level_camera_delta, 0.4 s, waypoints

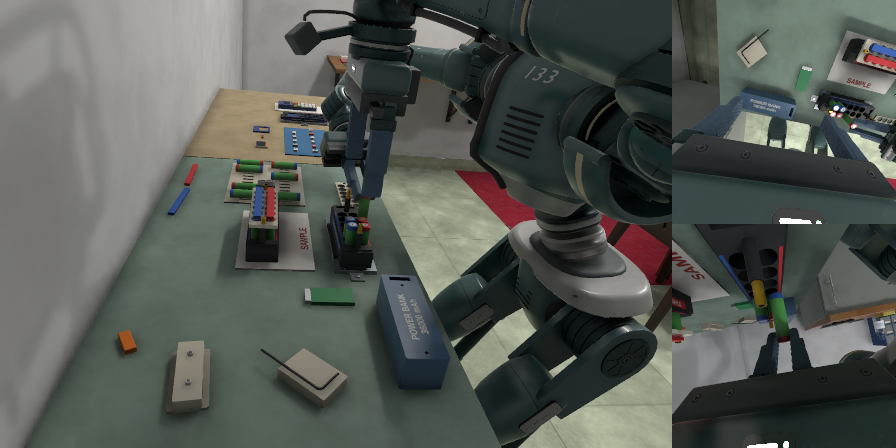R 83 304 720, 25 50 -83, 96 0 29, 17. L 51 178 499, 0 100 0, -12 0 99, 110. Base. Camera 417, 5 46 89, 99 -11 0

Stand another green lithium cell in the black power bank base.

R496505495500500500493 L500500501 B500500500
